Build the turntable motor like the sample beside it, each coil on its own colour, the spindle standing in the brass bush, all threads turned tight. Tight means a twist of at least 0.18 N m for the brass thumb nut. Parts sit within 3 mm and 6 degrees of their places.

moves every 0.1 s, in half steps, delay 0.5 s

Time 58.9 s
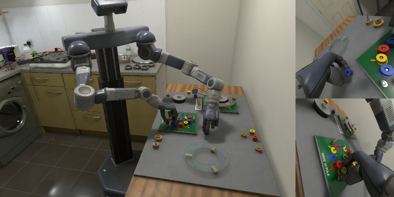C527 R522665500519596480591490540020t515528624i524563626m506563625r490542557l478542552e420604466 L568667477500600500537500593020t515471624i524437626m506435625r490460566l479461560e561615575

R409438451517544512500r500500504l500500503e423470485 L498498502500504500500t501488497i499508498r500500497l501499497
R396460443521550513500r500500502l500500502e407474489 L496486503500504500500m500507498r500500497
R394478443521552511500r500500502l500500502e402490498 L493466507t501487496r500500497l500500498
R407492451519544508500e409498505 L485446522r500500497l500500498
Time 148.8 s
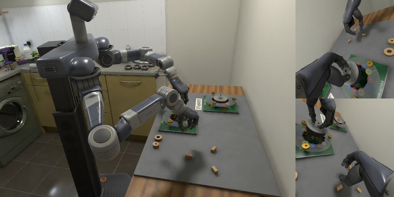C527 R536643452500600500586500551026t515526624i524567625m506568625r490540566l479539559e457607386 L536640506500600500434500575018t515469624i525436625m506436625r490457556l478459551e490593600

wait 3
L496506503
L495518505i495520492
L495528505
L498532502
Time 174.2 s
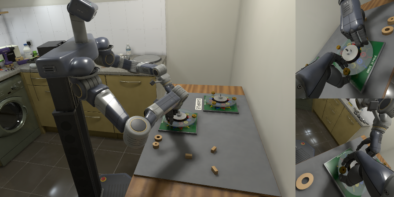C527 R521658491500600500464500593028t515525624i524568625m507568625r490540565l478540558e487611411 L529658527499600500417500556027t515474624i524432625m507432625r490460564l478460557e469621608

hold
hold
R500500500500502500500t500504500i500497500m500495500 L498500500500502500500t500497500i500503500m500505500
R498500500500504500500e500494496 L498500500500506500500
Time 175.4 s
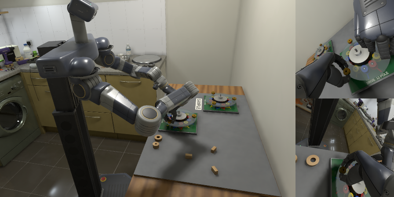C527 R521658491501600500431500573021t515529624i524564625m506565626r490540566l478539560e492609417 L530658527500600500403500525022t515473624i524436625m507436625r490460566l479460559e470624604

R496498500500598500500i499493498l500500498 L498498498498586500500r500500497l501499498
R496498502502596498500t502518494i498492498m500491497r500500497l500500498e447556490 L496498498498586500500r500500497l500500498
R498498502502598498500t503520493i498491497m500490496l500501498e452576514 L496498500498588500500
R500498500500600500500r499500497l500501498 L496498500498588500500r500499497l500500498
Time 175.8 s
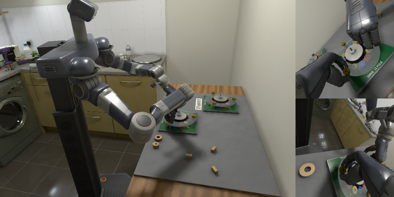C527 R521658491500600499473501596017t515531624i524563625m506563625r490540563l479540557e482613406 L530658528499600501422499563017t516469623i523436624m506438624r490460563l479460557e469618610

R500498500500600500500t504519494l500501498 L496498500498588500500
R500498502500602500500t503518494i498492498m500491497r500501498l500501498 L496498500500590500500t499484495i499508498m500508497l500499498
R500498500500604500500i498493498m500492497l500501498 L496498500500592500500r499499499e564468435
R500498500498602500500t503517494i499494498m500493497e544524584 L496498500498590500500
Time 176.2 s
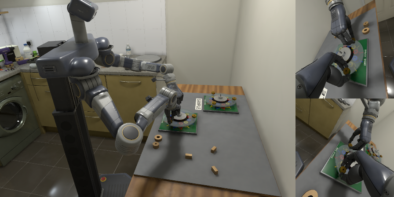C527 R521658491500600500545500589017t514531624i524563625m506562625r491540560l479540554e471624403 L530658528499600501477499597017t516470624i523437624m506438625r490460559l479459554e475613608

R500498500498572500500t503516495m500494497r499501499e543504562 L496498500498564500500t500482495r499499499
R500498500498532500500t503515496i499495499m500494498 L496498500500526500500t500480493i499508497m500509496r500499499
Rt504515496i499496499r499501499
Rr500501499
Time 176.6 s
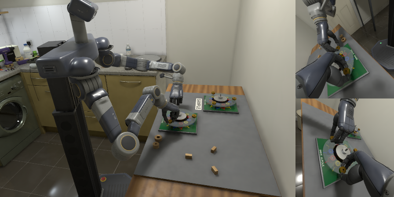C527 R521658491500600501594500534017t514530624i524562625m506562625r490541557l478541552e472634414 L530658527499600500543500590018t515470624i523437625m506438625r491459557l479459552e488609596

Rt504513497m500495498 Lt501482494i499507498m499508497r500499500
R500498500498496500500t502506499i499498500m500498499 L496498502500496498500t500492498i500503499m500504499
R500498500498490500500t499500500i500501500m500501500r500499500 L496498502500490498500t500501500i500499500m500499500r500501500
R498500500498460502500t500499500i500502500m500502500 L496498500502464500500t500502500i500498500m500498500r500501500
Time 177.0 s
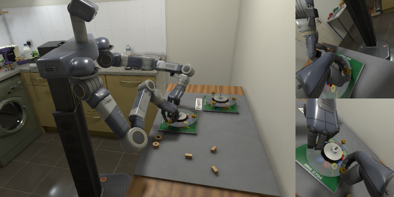C527 R521658492500600501600500492017t513530624i524562625m506562625r490542556l478542551e477635422 L530658527499600500573501568017t515470624i523437624m506438625r490458556l478458551e493606589

R498500500498420502500t500498500i500503500m500503500e474472430 L498498502502430500500t500502500i500497500m500497500e460522552
R498500498498400500500t500497500i500504500m500503500 L498500502500410500500t500502500i500497500
R498502498498394500500t499498499m500503500 L498500502500406498500i500499500e438524563
R498502498500396502500m500503500r500500502l500499501 L498498500500410498500i500501500m500500499
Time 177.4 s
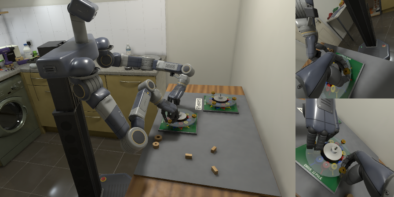C527 R521658492501600501600499493019t514529624i524562625m506562625r490543556l478542551e476634421 L530658527500600500572500569018t515471624i524437624m506438625r490457556l478458551e492606590

R498500496500402502500t501500500i500501500r500499505 L498498500500414500500i500500501m500498499r500501502l500501501
R500500498500406500500i500501500l501498505 L498500500500416500500t501500500m500498500r500500503l500500503e459506535
R500498500502408500500l501499503 L498500500498418500500i500498500r500501503l500501503e465512522
R500498500502408502500r500500502l501499506 L498498500498418500500r500501506l501502506e469534504
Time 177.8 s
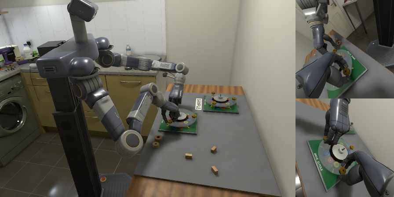C527 R521658492500600500586500551025t514525625i524566625m506566626r490542556l478542551e471627406 L530658527499600501526500597024t514474624i524434624m506434625r490458556l478458551e481612603

R498498500500404500500r500500502 L496498500500416500500m500499500
R498498500500400500500m501500500r500500502l500499504 L498498500502412500500r500500504
R498498500500396500500r500500502l500500502 L500498500502408500500r500500502l500500502
R498500502500402500500r500500502l500500501 L500500500500412500500r500500502
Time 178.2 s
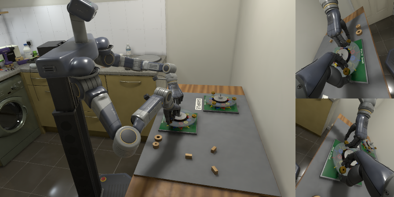C527 R521658491501600499538501593028t514525624i524567625m506568625r490541560l478541553e474619401 L530658527500600501469499595026t514474624i524434625m506433625r490459558l478459552e473613610

R498498502500438500500r500500502e538476549 L500500502500444498500
R498498500r500500502
L496498500502496500500r500500501
R496500498500500500500
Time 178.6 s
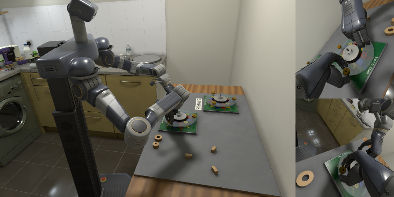C527 R521658491500600500457501591028t515525624i524568625m506568626r490541563l478539559e488612413 L529658527499600500414499551027t515474624i524433625m506432625r490460564l479461558e469622607

hold
R500500500
hold
Rt500505500i500497500m500495500 L498500500t500497500i500502500m500504500
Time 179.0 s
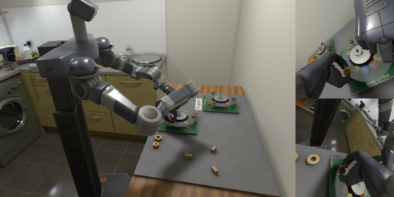C527 R521657492500600500427500568028t515525624i524568625m507568625r490540565l478539559e493609419 L530658528500600500402500519027t515474624i524432625m506432625r490460565l479461559e471625603

R498498500500504500500i500496500 L498500500500504500500t500496500
R498498500500506500500t500505500i500496500m500495500 L498500500500506500500i500503500m500505500
R498500500500506498500t501503499i500499500m499498499 L498498500500506500500t500497500i500503500
R498500498500508498500t501511497i499496499m499494497r500500498l501500499 L498498500500508500500t500502500
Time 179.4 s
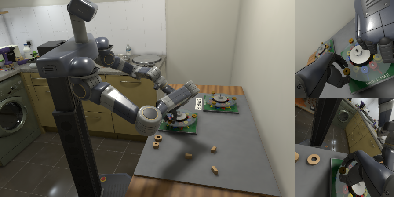C527 R521658492500600500427500568028t515525624i524568625m507568625r490540566l478539559e493610419 L530658527500600500402500519027t515474624i524432625m506432625r490460566l479461559e471625602

R498500498500512500500t502519493i499493497m499491495r500500497l501500497 L498498498500512500500t500497499i500499500
R498500500500522500500t502521493i499491497m500489496 L498500498500522500500t501491497i499502499m500504498r500500498l500500499
R498498500500554500500t503521493i499490497m500489496r500500497e469514460 L498500500500548500500t501485496i499505498m500507497r500500497l501500497
R496498500500586500500i498490497r500500497l501500498 L498500500500576500500t501491498i500503499m500504498
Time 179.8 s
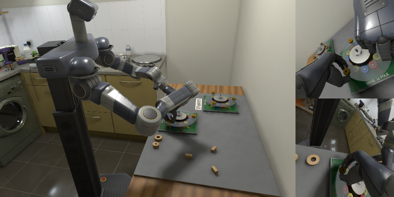C527 R521658492500600500429500570021t515529625i524565625m507564626r490540566l478539559e492610419 L530658527500600500402500522021t515472624i524435625m506436625r490460566l479461559e471625603

R496500500500600498500l501500498 L498498500498588500500t500490498i500504500m500505499r500500497l501499497
R498500500500602498500r500500497l500500498e442518447 L498498500498590500500t500488497i499505499m499506498r500500497l501499498
R498500500502598500500t503520493l500500498e448524465 L498498500498588500500t500486496i499506499l500500498
R498500500502594500500e453544488 L498498498498584500500t500483494i499508497m500509496r500500497l500500498
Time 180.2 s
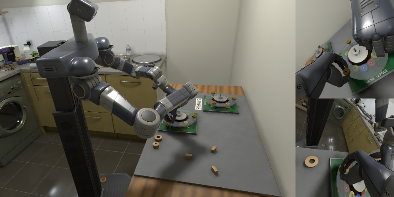C527 R521658491500600500441501581017t514532624i524564625m506563625r490540563l479539557e488612414 L530658527499600500407499536019t515471623i523436625m506437625r490460565l478461559e469623606

R498500502502594500500t503519493m500491496r500501498l500501498 L498498498498584500500t500481493i499509497m500509496l500500498
R500498502500594500500 L498498500500584500500r500499497l500499498
R500500502500596500500 L496498500500586500500l500499498
R500500502500600500500i498492498r499501499l500501499 L496498498500588500500r499499498
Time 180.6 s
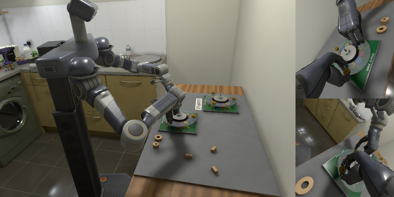C527 R521658491501600499502501600017t514531624i524564625m506562625r490540560l479539555e478616404 L530658527499600501441499581018t516470624i524436625m506438625r490460562l479460555e469616611

R500498502500602500500 L496498498500592500500e562470435
R500498502500604500500t503521493i498492498r500501499l500501499e540528585 L496498500500592500500
R500498500500578500500e540508565 L496498500500568500500r500499499l500499499
R500498500498536500500 L496496500500530500500
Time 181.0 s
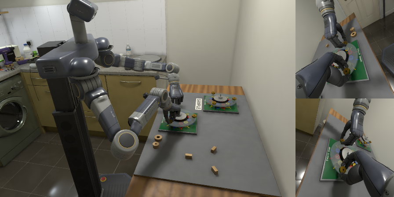C527 R521658491500600500573500568017t514531624i524563624m506562625r490541558l479540552e470628406 L530658528500600500509500600017t516469623i524436625m506438625r491459558l479460553e480613603

Rt505520494i499493498m500492497r500501499
Rt506519495i499494498m500493498 Lt499485496i499507498m500507497r500499499
Rt505517495m500494498 Lt499486496
R500500500498496500500t502508498i499497499m500497499 L496498500500498500500t499493498i499503499m500503499
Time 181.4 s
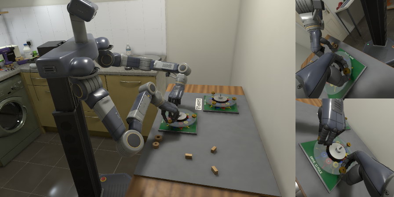C527 R521658492500600501600500500017t513530624i523562625m506562625r490542557l478541551e476634420 L530658527500600500568500573017t516469623i524436625m506438625r490459557l479459551e492607590

R500500500498490500500t499500500i499500500m500500499r500499500 L496498500500492500500t500499500i500499500m500499500r500501500
R500500500498464502500t499499500i500502500m500502500 L496498500500468500500t500501500i500498500m500498500
R500500500498424502500t499498500i500503500m500503500e476474433 L498498500500434500500t501502499i500497500m500497500e462522550
R498500498498400502500t500498499i500504500m500503500 L498500502502412500500t501501499i500497500
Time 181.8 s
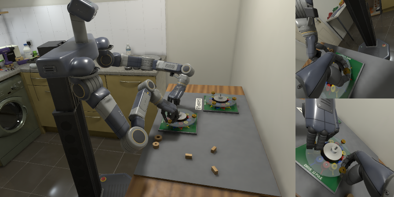C527 R521658492501600501600499491017t513530624i524562625m506562625r490543556l478542551e477634422 L530658527500600500573500568017t516469624i524436625m506438625r490458556l478458551e492606589

R498500496498394500500i500502500 L496500502502406500500i500499500e440526561
R498502498500398500500 L498498500500410500500i500501500
R498502498500402502500i500501500m500502500r500499502l500499503 L498498500498414500500e448514544
R500500498500406502500t501500500r500499506 L498500500500416500500t500501500m500498500r500500502l500501501
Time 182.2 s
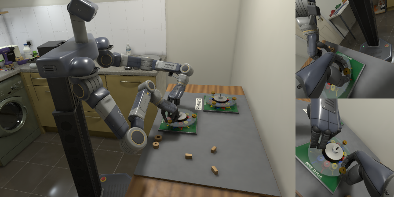C527 R521658492500600500599500512021t513527625i523564625m506564625r490542556l478542551e474631414 L530658527500600500559500581021t515472624i524435625m506437625r490458556l478458551e488609595

R502498498502408500500r500499505l501498506 L498500500500418500500
R500498500502406500500t502500500 L498500500500418500500e467536504
R498498500500404500500t501500500i500501500r499501504l500500503 L496498500500416500500i500499500r500500502l500500501
R498498500500400500500t501500500l500500502 L498498500500412500500t499501501r500501504l501502503
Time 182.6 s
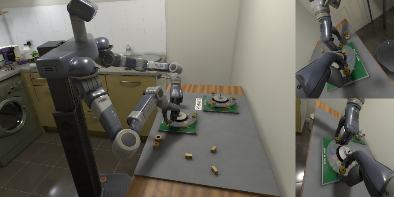C527 R521658492500600499563501578026t513526624i523566625m506566625r490542556l478542551e472620401 L530658527500600501494499600023t516472623i524434625m506435625r490458556l478458551e475614608

R498498500500396500500t501500500r500500502l500500502 L500500502500408500500i500498501m500499500l501501505
R498498500500400500500t501500501r500500502e566468574 L500500500500410500500l501501503
R498498500500436500500 L500498500502440498500r500500502l500500502
R498498500500476500500r500499501 Lr500500502l500500502
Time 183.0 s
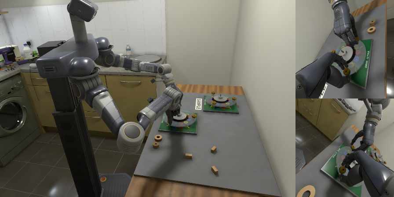C527 R521658491501600499496501600027t514526624i523567625m506568625r490540562l479539557e481614406 L530658527499600500437499577025t516473623i524434625m506433625r490459558l478459552e468619610

Rr500499501 L498498500502496500500
Lr500500502l500500502
Rt500504500i500498500m500497500 Lt500497500i500504500m501503500r500500503l500500502
R500500500500504500500t500505500i500497500m500496500 L498500502500504500500t500495500i500506500m501504500
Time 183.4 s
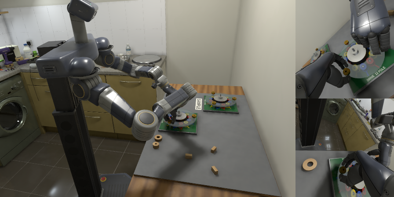C527 R521658492500600500431500572028t515525624i523568625m506568625r490541565l478539559e493609418 L530658527500600499403500524027t515474624i524432626m506432625r490460562l479461556e471626602

R500500500500506500500t500505500m500496501 L498500500500506500500m500504500
R498500500500506500500i500497500m500497500 L498500500500506500500t500499500i500502500m499500500
R496500500500508500500t500503499i500500501m500499499 L498500500500508500500t500493498i499503499m500502499r500500499l501500499
R496500500500512500500t501511496i500496499m500495497r500500498l501500499 L498500500500512500500t501487496i499506498m500505498r500500497l501500497
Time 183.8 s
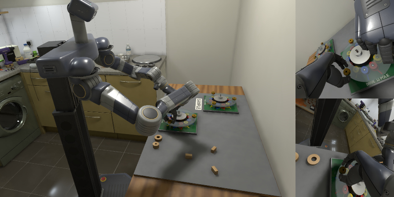C527 R521658491500600500427500568027t515526625i523568625m506568625r490540566l478539559e493609419 L530658527500600500402500519027t515474624i524432626m506432625r490460564l478461558e471626602

R498500500500520500500t502520493i499492497m499491496r500500497l501500497 L498500500500518500500
R498498500500550500500e470512462 L498498502500546500500r500500497
R496498500500582498500t503519494i499492498r500500497 L498500500500576500500t500486496i499507498m500505498r500500497l500500498
R496498500500598498500t503519494r500500497l500500498e439524438 L498500500500588500500t500484495i499508497m500506498l501500498
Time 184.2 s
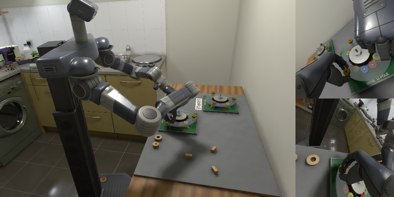C527 R521658492500600500430500571021t515529625i524566625m506565626r490540566l478539559e492610418 L530658527500600500403500523021t515472625i524437626m506435625r490460566l478461559e470626603

R498498502500602500500t503520493i498491498m500492497l500500498 L498498502498590500500t500482494i498509497m500507497r500500497l501499498
R498498502502600500500i498491497r500500497l500501498 L500498502498586500500t501481494m499508497r500500497l500499498
R498498502502596500500l501501498e452540482 L500498500498584500500l500500498
R498498502500594500500r500501497l500501498 L500498500498584500500r499499497l500500498
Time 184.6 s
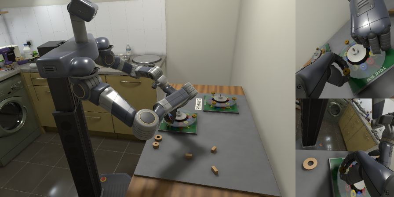C527 R521658491500600499454501589017t515532624i524565625m505563624r490540563l479540557e485613410 L529658527499600501413499548018t516470624i524437625m506436624r490460563l479461556e468622608

R500498502500594500500 L500498500498584500500t500481493i499510497l500499498
R500498502500596500500r500501498l500501498 L498498500500586500500
R500498502500600498500 L498498500500588500500
R500498502498602498500 L498498498500590500500t499482494r500498499l500499499e564468437
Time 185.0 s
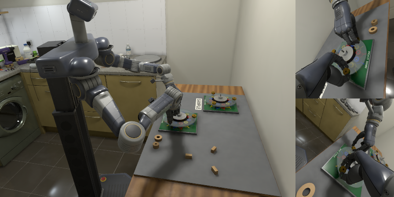C527 R521658491500600500527500596016t515532624i524565625m505563624r490540560l479540554e473619401 L529658527499600501461499592017t516469624i523438625m506437624r491460559l479460554e472615609

R502498502498604500500t503519494i498492498r500501499e544530586 L496498498500592500500
R502498502500580500500e542512570 L496498500500572500500
R500496500498538498500i499493498m501494498r499501499 L496498498500534500500
Rt505518494i499494498r499501499 L496498498t499484494i499508497m501506497
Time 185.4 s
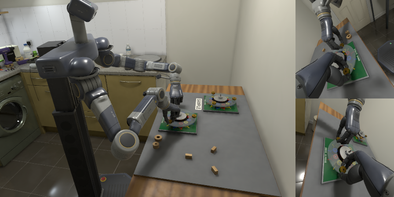C527 R521658491500600500584500554016t515532624i524564625m505562624r490541557l478541552e471629408 L530658528500600500524500597016t517469624i524437625m505437624r490459557l479459551e483612600

R500498500498502500500t505517495i499495498m500495498r499502499 L496496500502502500500
Rt504516495m500495498 Lt498485495
Rt504515496 Lt499483494m500507497
Ri499495499 Lt500481494i498509497m499508497
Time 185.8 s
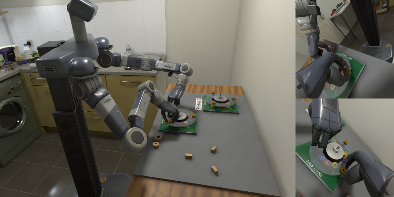C527 R521658492500600501600500493017t513531624i523564625m505562624r490542557l479542551e477633421 L530658527500600499572500569017t516469624i524438625m505437624r490457556l478458551e492607590

Rt503512497i499496499m500496499 Lt500486496i499506498m499506498
R502498500498496500500t501504499i500499500m500499500 L496498498500496500500t500495499i500502499m500502499
R502498500498484500500t500499500i500501500m500501500 L498498498500484500500t500501500i500499500m501499500
R500498500498448502500t500498500i500502500m500502500 L498498500500454500500t500502500i500497500m501497500
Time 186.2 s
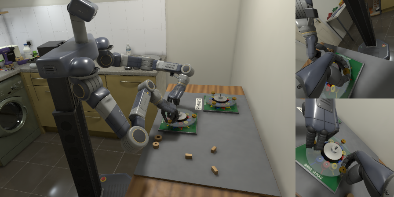C527 R521658492500600501600500491017t514531624i523564625m506563625r489543556l478542551e478633421 L530658528500600500573500568017t515469624i524438625m507436624r490457556l478458551e492607589

R500500500498412502500t500498500i500504500m500504500e471468422 L498500502500422500500t500502499i500497500m500497500e453526559
R498500498498398500500i500502500 L498500502500410500500i500498500
R497500496500398500500t499500499i500499500 L496498500500410500500t500501500m499500500
R498502496500402502500 L498498500500414500500i500499500m500501500e446518548
